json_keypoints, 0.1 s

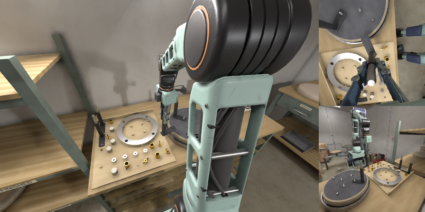R 447 -68 231, 1 2 -100, -99 -11 -2, 25. Base. Camera 2 108 680, 75 -25 -61, -31 -95 0
{"arm": {"points": [445.3, -69.7, 350.5, 469.1, -65.1, 230.9, 424.8, -70.0, 230.2]}, "base": [0.0, 0.0, 0.000]}

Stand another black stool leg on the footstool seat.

{"arm": {"points": [435.8, -128.8, 353.5, 446.9, -123.3, 233.6, 426.4, -131.3, 233.4]}, "base": [0.1, -0.1, 0.000]}
